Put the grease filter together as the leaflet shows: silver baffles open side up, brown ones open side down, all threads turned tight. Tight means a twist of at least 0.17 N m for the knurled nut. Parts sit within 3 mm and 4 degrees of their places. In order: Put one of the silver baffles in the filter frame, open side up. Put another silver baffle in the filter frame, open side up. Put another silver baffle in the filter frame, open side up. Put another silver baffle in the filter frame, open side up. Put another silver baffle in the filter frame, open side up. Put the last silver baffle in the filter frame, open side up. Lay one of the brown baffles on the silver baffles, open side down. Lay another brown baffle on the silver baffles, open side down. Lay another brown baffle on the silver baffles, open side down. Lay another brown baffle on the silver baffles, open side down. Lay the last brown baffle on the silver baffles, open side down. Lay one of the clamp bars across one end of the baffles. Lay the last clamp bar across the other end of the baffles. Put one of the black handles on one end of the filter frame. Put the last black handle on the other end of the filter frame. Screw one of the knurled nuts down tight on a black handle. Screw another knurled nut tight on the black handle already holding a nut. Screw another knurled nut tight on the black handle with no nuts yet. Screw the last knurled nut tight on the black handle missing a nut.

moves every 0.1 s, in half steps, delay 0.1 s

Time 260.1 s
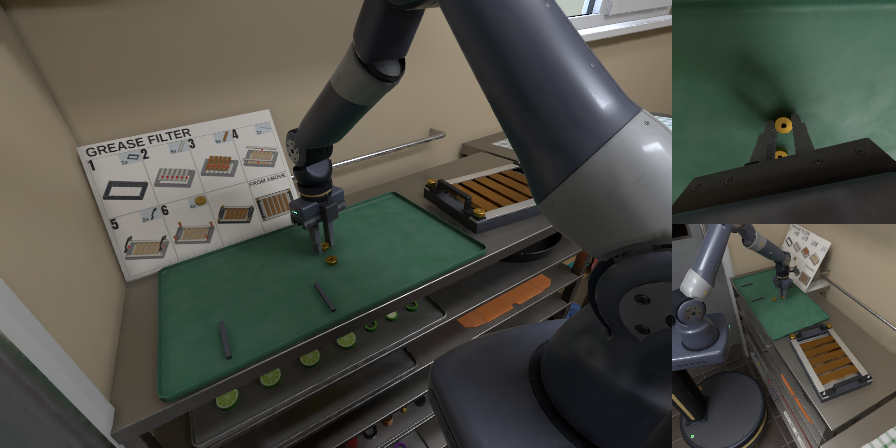C532 R481603391499600500575500566023e522487344

R501428499
R501414499
R503424497
R504446498
R503470500
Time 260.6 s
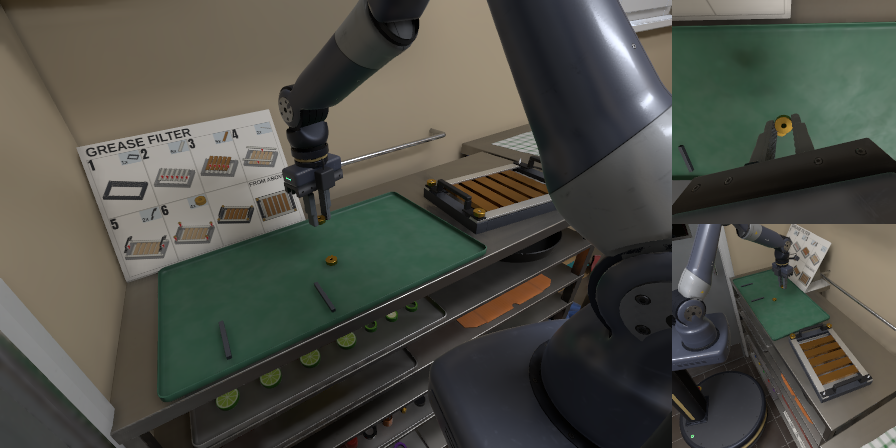C532 R481585391499600501575500566023e528480337

hold
hold
R501500499
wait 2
B501497500
B504486500
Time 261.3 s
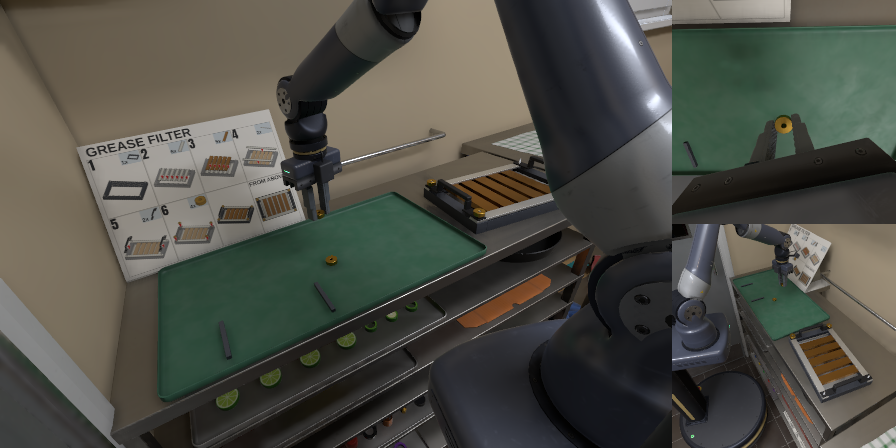C532 R481583391499600501575500566023e529479336

R504498501500500500500 B508471500
B512458500
B515450501
R501498499 B516447501
B515449500
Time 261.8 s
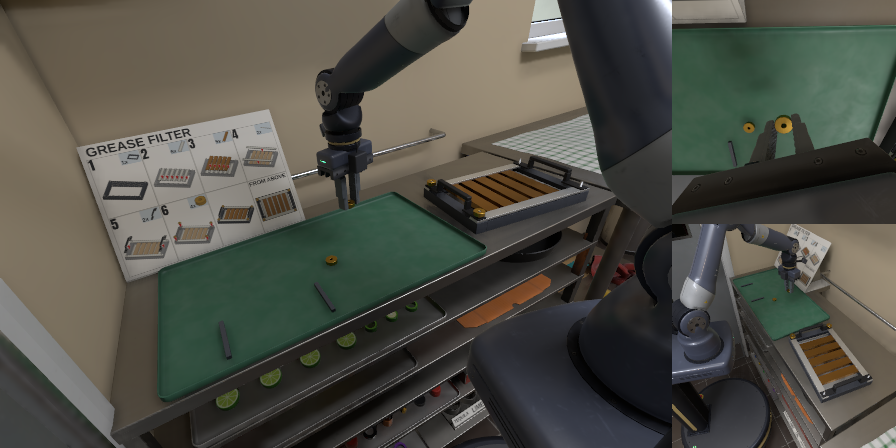C532 R500582400499600501575500566023e545478344

B512456500
B509467500
B506481500
hold
hold
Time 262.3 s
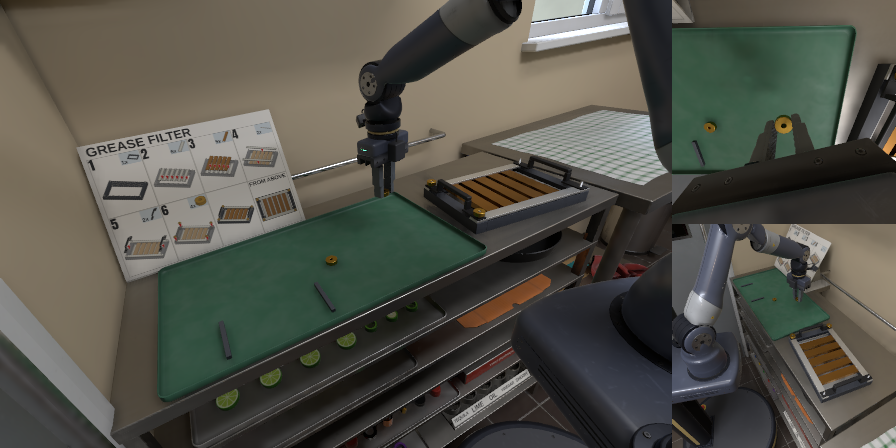C532 R517582408499600500575501566023e564479353

hold
hold
hold
hold
R519488506500492500500
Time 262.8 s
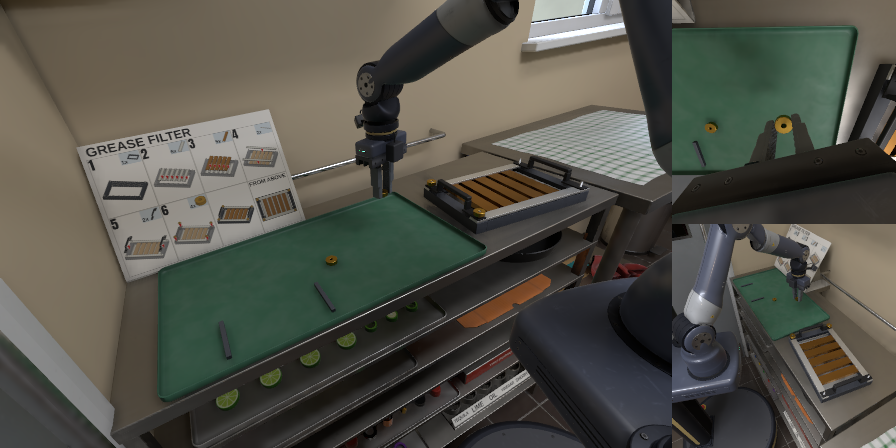C532 R516582407499600501575500566023e564479353

R539480517500482500500
R566480532500468500500
R584488542500458500500
R592492548500454500500
R595496548500452500500
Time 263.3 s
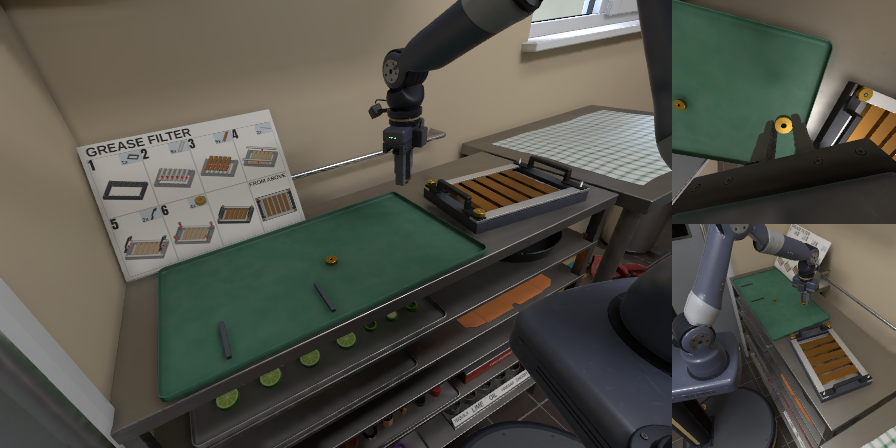C532 R534579417499600500550500586023e573476355

R598498548500450500500
R598498548501450499500
R598498550501450499500
R595498548500452500500
R596500549500450500500
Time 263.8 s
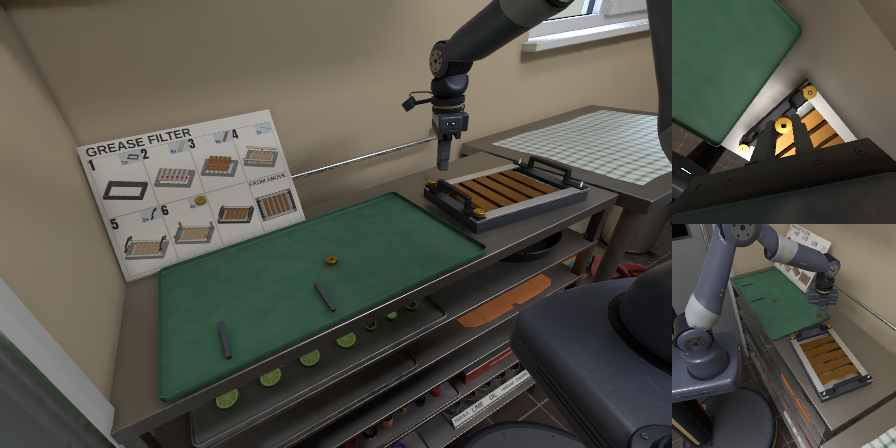C532 R558579430499600500510500599023e582476360

R596498549501450499500
R595498548501452499500
R595498548501452499500
R596500549500450500500
R596500549500450500500
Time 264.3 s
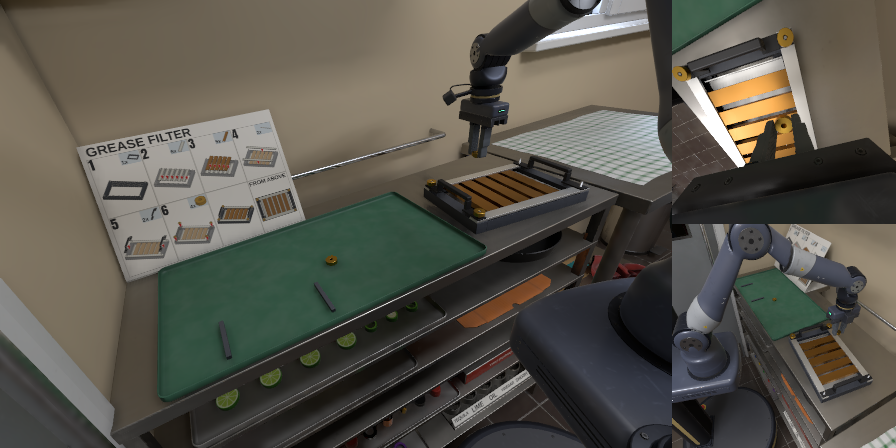C532 R585579444500600500464500593023e592480368

R595498548501452499500
R595498548501452499500
R589504545501454501500
R585512544501456501500
R578524540501460499500
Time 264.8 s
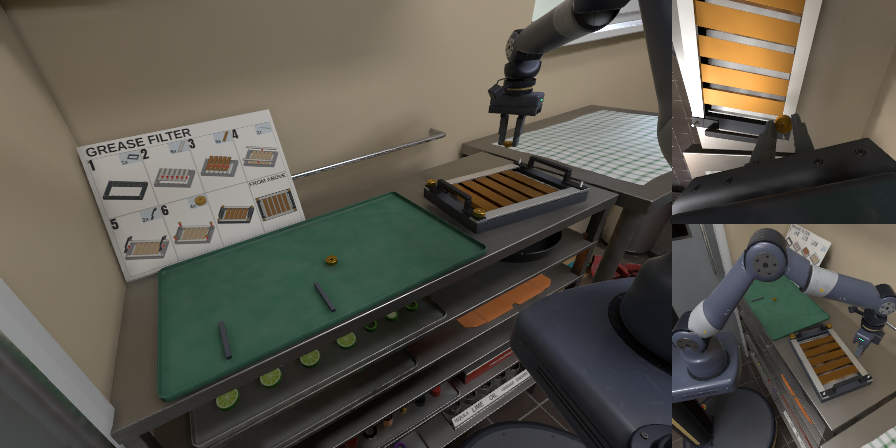C532 R611580457499600500426500568023e604489377

R569536534501464499500
R545542523500476500500
R524542512500488500500
R509524503503496500500
R501506499
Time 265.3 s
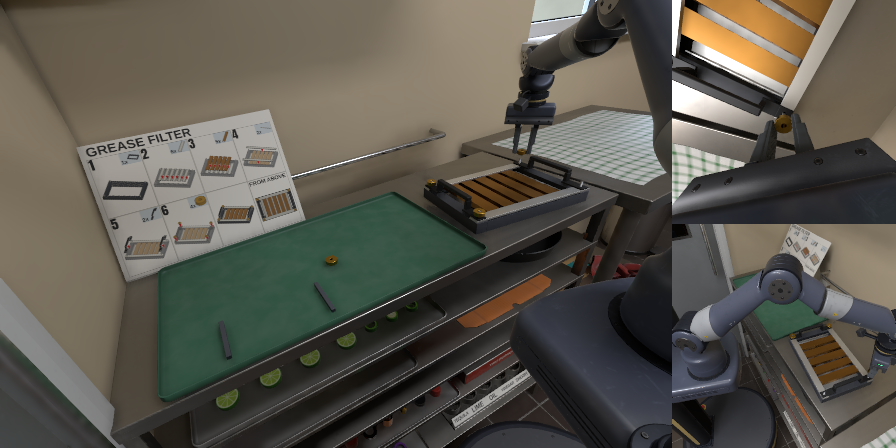C532 R624590464500600499413500549023e612500386

hold
hold
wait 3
R497498497
hold
hold
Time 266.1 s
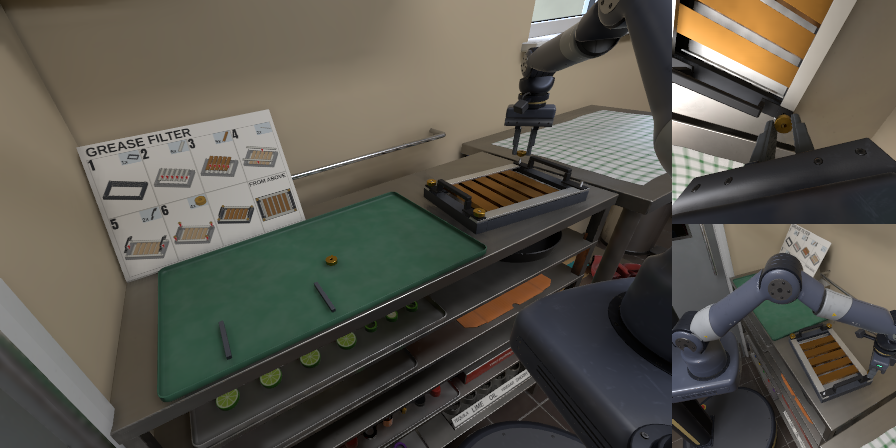C532 R623590464500600500413500549023e612500386

R501498499
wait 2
R503500497
R503506497499498499500
R501512499
R499516499500500500500
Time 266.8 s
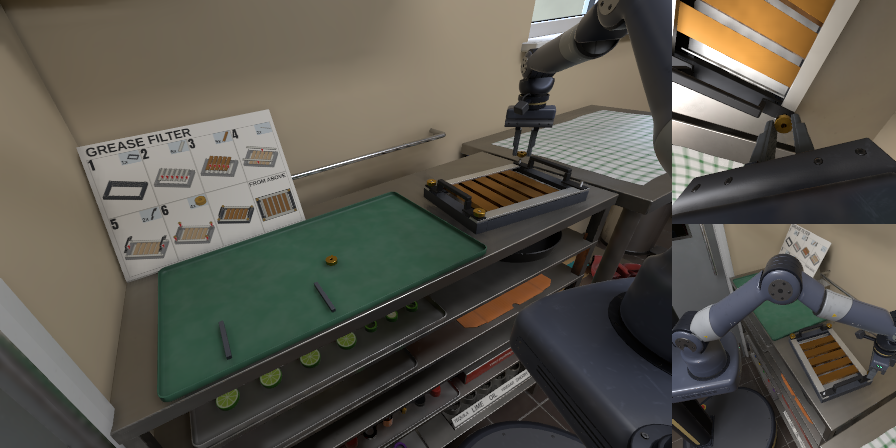C532 R624592464500600500412501548023e612501387

R500518497
R500512497
R501504499
hold
hold
R500502497500546500500
